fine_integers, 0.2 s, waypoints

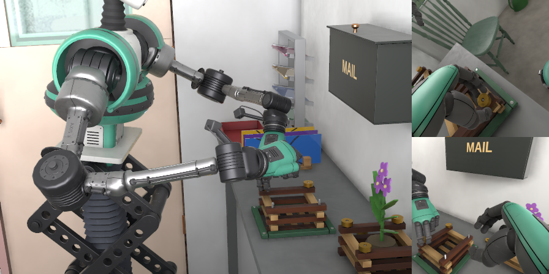R 455 -297 212, 7 70 -71, 84 34 43, 32, tips 15 23 125, 24 71 126, 6 70 125, -10 40 66, -22 39 59. L 436 -65 87, 0 1 -100, 19 98 1, 26, tips 16 -26 124, 24 -67 126, 6 -68 125, -9 -40 57, -22 -42 51. Base. Camera 402 -1432 641, -8 95 -29, 100 8 -4
45453,-29658,21228,-12999,-23080,-10056,3241,1465,2316,12460,2390,7088,12588,609,7025,12528,-1002,4014,6599,-2155,3897,5944,43551,-6476,8698,-2968,-31262,-225,2614,1582,-2638,12425,2415,-6734,12551,591,-6771,12543,-948,-4039,5716,-2197,-4194,5119,0,0,0

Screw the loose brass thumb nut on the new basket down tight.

45416,-29673,21228,-13000,-23084,-10055,3255,1477,2324,12461,2386,7113,12586,605,6980,12526,-1004,3996,6530,-2133,3893,5948,43346,-6578,8696,4287,-31140,-96,2773,1596,-2592,12422,2414,-6875,12549,589,-6810,12542,-998,-4089,6066,-2147,-4094,5469,-15,-14,1
